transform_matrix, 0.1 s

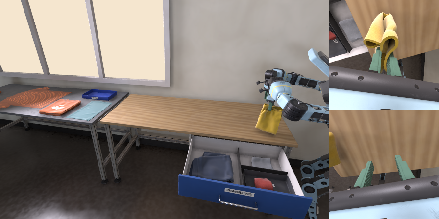R 522 -136 379, -4 9 -99, 30 -95 -10, 50. L 471 126 406, -2 -9 -100, -20 -98 9, 13. Base. Camera 455 1591 1031, 49 -76 -44, -85 -53 -3
right matrix: 0.953 0.302 -0.037 0.522 0.304 -0.948 0.093 -0.136 -0.007 -0.100 -0.995 0.379; gripper: 0.050
left matrix: 0.979 -0.203 -0.020 0.471 -0.204 -0.975 -0.087 0.126 -0.002 0.090 -0.996 0.406; gripper: 0.013
base: 0.000 0.000 0.000

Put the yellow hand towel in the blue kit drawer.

left matrix: 0.960 -0.277 -0.032 0.463 -0.279 -0.956 -0.085 0.140 -0.007 0.091 -0.996 0.408; gripper: 0.008
